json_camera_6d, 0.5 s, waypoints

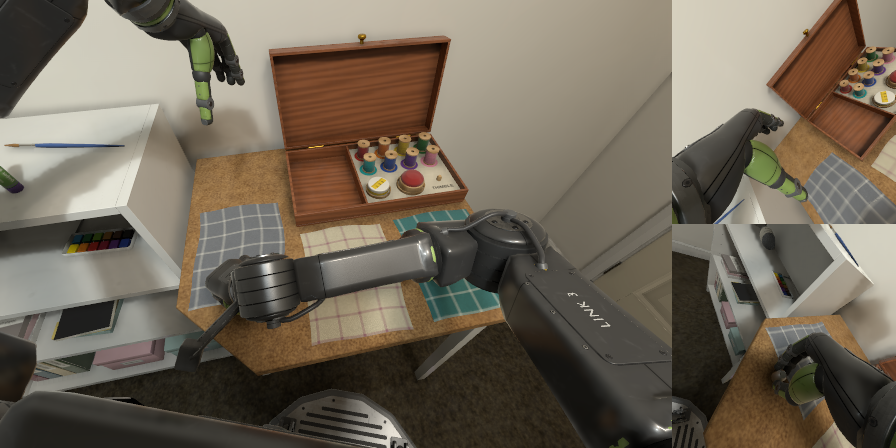R -169 147 515, -1 61 79, -78 -50 38, 12, tips 15 32 124, 24 59 125, 7 59 125, -9 40 59, -21 39 54. L -175 -198 449, 0 62 78, -15 77 -61, 96, tips 15 12 123, 21 -106 124, 4 -106 125, -13 -107 122, -28 -104 102. Base. Head 9 52. Camera 515, 0 -62 -79
{"right": {"position": [-0.169, 0.147, 0.515], "rotation": [-0.625, 0.616, -0.480, -0.781, -0.497, 0.378], "gripper": 0.012, "thumb": [0.015, 0.032, 0.124], "index": [0.024, 0.059, 0.125], "middle": [0.007, 0.059, 0.125], "ring": [-0.009, 0.040, 0.059], "little": [-0.021, 0.039, 0.054]}, "left": {"position": [-0.175, -0.198, 0.449], "rotation": [0.989, 0.118, -0.093, -0.151, 0.775, -0.614], "gripper": 0.096, "thumb": [0.015, 0.012, 0.123], "index": [0.021, -0.106, 0.124], "middle": [0.004, -0.106, 0.125], "ring": [-0.013, -0.107, 0.122], "little": [-0.028, -0.104, 0.102]}, "base": [0.000, 0.000, 0.000], "head": [0.151, 0.901]}

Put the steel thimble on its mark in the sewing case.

{"right": {"position": [-0.162, 0.114, 0.483], "rotation": [-0.618, 0.616, -0.488, -0.786, -0.490, 0.377], "gripper": 0.000, "thumb": [0.016, 0.040, 0.122], "index": [0.023, 0.055, 0.124], "middle": [0.006, 0.055, 0.123], "ring": [-0.010, 0.042, 0.056], "little": [-0.021, 0.041, 0.051]}, "left": {"position": [-0.174, -0.198, 0.449], "rotation": [0.989, 0.119, -0.092, -0.151, 0.776, -0.613], "gripper": 0.096, "thumb": [0.015, 0.012, 0.123], "index": [0.021, -0.106, 0.124], "middle": [0.004, -0.106, 0.125], "ring": [-0.013, -0.107, 0.122], "little": [-0.028, -0.104, 0.102]}, "base": [0.000, 0.000, 0.000], "head": [0.151, 0.901]}
